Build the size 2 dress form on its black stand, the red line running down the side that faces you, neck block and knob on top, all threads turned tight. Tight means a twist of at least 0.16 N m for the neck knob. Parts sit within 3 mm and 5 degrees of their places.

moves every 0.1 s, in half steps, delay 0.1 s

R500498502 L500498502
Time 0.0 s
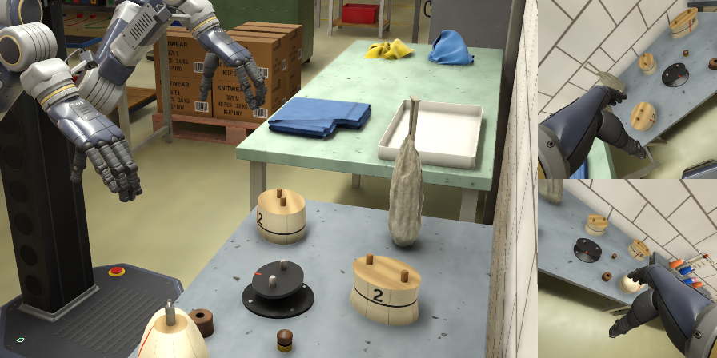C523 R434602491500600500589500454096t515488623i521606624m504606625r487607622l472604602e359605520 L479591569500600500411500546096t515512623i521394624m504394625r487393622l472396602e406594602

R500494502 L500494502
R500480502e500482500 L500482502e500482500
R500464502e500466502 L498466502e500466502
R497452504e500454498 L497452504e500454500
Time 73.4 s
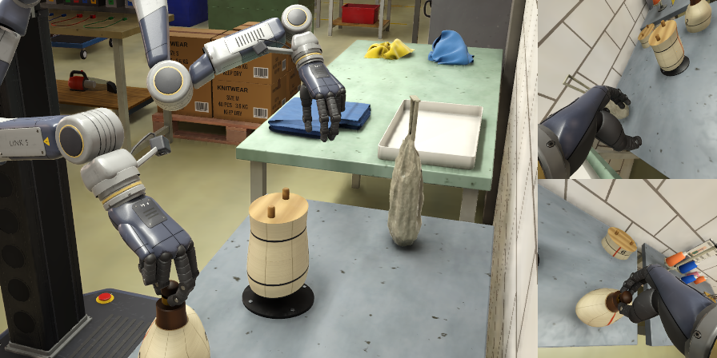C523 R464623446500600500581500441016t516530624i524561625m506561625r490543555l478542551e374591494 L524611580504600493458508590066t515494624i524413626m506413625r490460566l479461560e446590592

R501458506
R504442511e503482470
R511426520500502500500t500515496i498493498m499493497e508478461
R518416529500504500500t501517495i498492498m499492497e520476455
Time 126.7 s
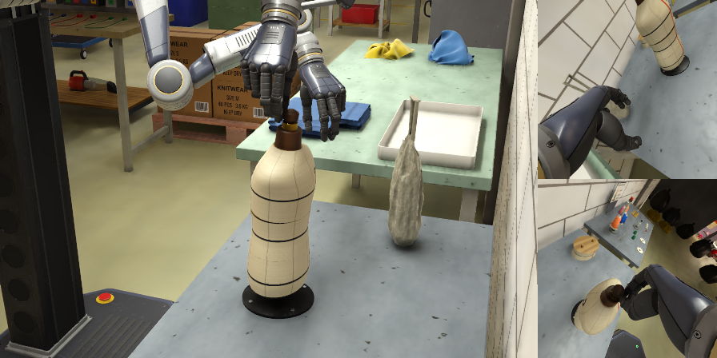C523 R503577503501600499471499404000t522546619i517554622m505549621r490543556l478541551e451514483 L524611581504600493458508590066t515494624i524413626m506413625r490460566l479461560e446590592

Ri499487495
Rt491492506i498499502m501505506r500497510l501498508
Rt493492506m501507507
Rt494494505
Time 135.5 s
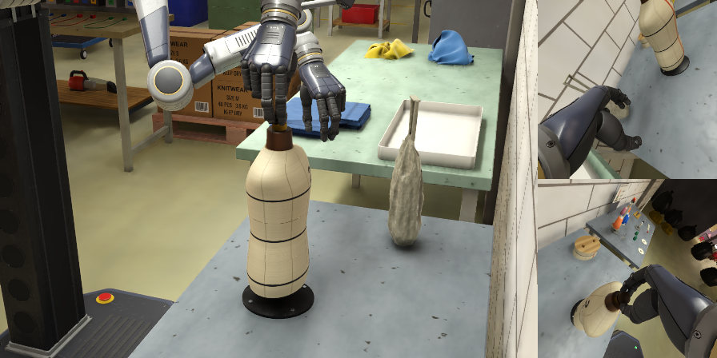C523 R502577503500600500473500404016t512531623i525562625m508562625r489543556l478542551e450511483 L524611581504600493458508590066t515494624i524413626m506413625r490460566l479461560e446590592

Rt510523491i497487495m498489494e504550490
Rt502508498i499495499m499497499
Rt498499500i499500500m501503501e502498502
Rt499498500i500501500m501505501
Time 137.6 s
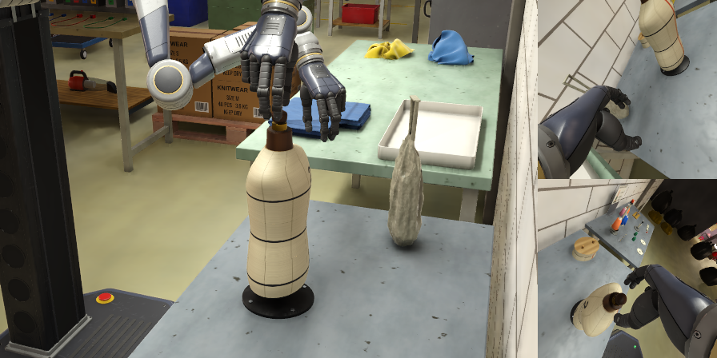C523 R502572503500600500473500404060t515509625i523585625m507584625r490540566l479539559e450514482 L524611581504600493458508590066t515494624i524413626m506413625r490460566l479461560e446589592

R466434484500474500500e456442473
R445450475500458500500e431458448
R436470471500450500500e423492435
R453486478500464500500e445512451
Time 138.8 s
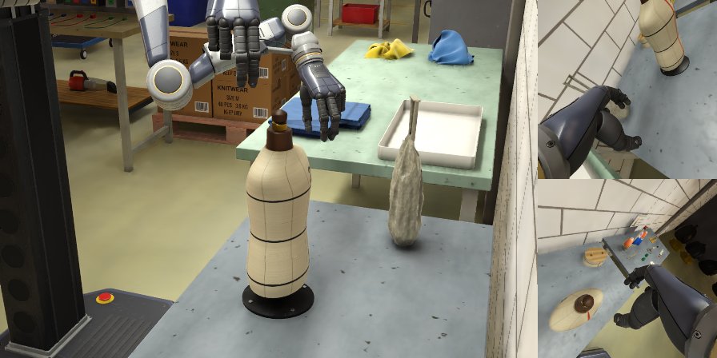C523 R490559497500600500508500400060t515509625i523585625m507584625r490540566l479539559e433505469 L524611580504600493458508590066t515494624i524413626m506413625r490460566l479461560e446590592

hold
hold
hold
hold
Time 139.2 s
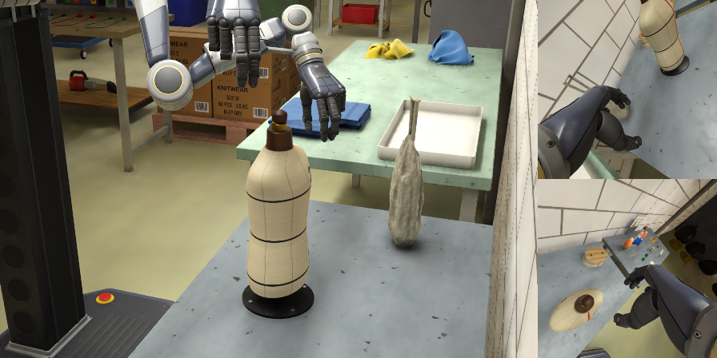C523 R490559497500600500508500400060t515509625i523585625m507584625r490540566l479539559e433505469 L524611580504600493458508590066t515494624i524413626m506413625r490460566l479461560e446590592

hold
hold
hold
hold
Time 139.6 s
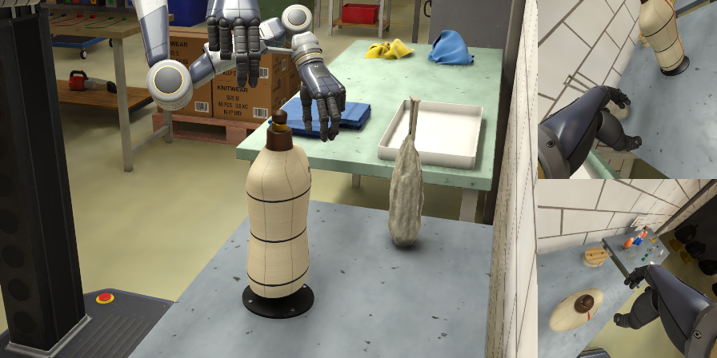C523 R490559497500600500508500400060t515509625i523585625m507584625r490540566l479539559e433505469 L524611580504600493458508590066t515494624i524413626m506413625r490460566l479461560e446590592

done
